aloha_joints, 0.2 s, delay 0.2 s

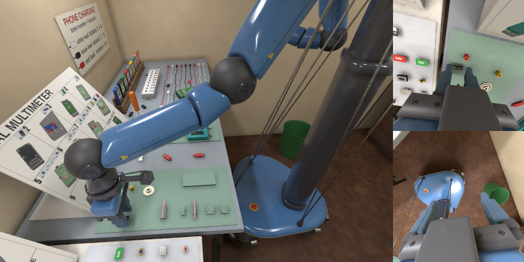R joints 10 -26 131 0 -105 -10, 265 -250 99, 0 0 -100, 0 -100 0, 94. L joints 48 30 53 0 -84 -23, 431 608 28, 0 0 -100, 42 -91 0, 30. Torso joints 757. Base. Camera 153 751 509, 30 -70 -65, -93 -36 -4
[0.841, 0.531, 0.929, 0.002, -1.463, -0.405, 0.32, 0.178, -0.462, 2.292, -0.005, -1.829, -0.177, 1.00, 0.757, 0.000, 0.000, 0.000]

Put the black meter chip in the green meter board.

[0.843, 0.539, 0.880, 0.002, -1.422, -0.407, 0.32, 0.178, -0.462, 2.292, -0.005, -1.829, -0.177, 1.00, 0.757, 0.000, 0.000, 0.000]
